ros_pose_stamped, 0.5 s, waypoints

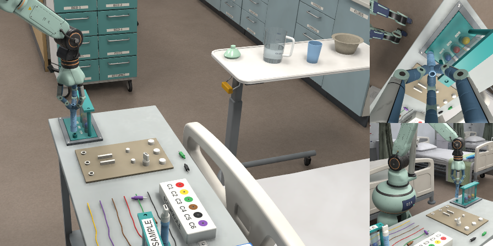R 398 97 146, 0 0 -100, 100 0 0, 11, tips 0 -12 146, 12 7 147, -12 7 147. Base. Camera -128 -1489 1018, 46 74 -49, 86 -51 5
pose: {position: {x: 0.3976, y: 0.0973, z: 0.1459}, orientation: {x: 0.707, y: 0.707, z: 0.001, w: 0.002}}
gripper: {position: 0.0106}
thumb: {thumb_x: 0.0000, thumb_y: -0.0119, thumb_z: 0.1464}
index: {index_x: 0.0124, index_y: 0.0075, index_z: 0.1471}
middle: {middle_x: -0.0116, middle_y: 0.0071, middle_z: 0.1467}
base: {forward: 0.0000, left: 0.0000, turn_left: 0.000}

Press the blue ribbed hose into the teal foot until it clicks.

pose: {position: {x: 0.3967, y: 0.0967, z: 0.1282}, orientation: {x: 0.709, y: 0.704, z: 0.024, w: 0.013}}
gripper: {position: 0.0000}
thumb: {thumb_x: 0.0000, thumb_y: 0.0006, thumb_z: 0.1396}
index: {index_x: -0.0066, index_y: -0.0025, index_z: 0.1351}
middle: {middle_x: 0.0063, middle_y: -0.0021, middle_z: 0.1357}
base: {forward: -0.0001, left: 0.0000, turn_left: 0.000}
